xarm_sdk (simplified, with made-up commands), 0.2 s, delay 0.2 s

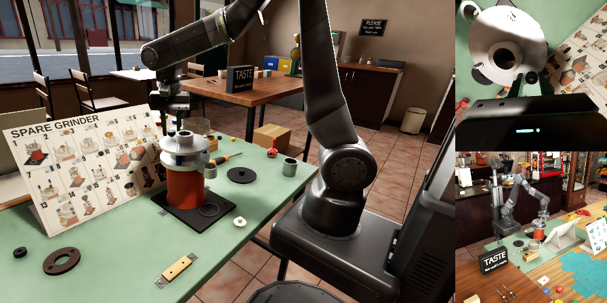R 535 153 230, 0 0 -100, 65 76 0, 31. Base. Camera -53 606 515, 56 -71 -43, -77 -64 5
arm.set_servo_cartesian([535.4, 152.6, 229.9, -179.9, -0.2, 139.2])
arm.set_gripper_position(243)
base.move(0.0, 0.0, 0.0)

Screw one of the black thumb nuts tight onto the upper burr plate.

arm.set_servo_cartesian([535.9, 153.2, 229.2, -180.1, -0.1, 135.7])
arm.set_gripper_position(3)
base.move(-0.2, -0.1, 0.0)
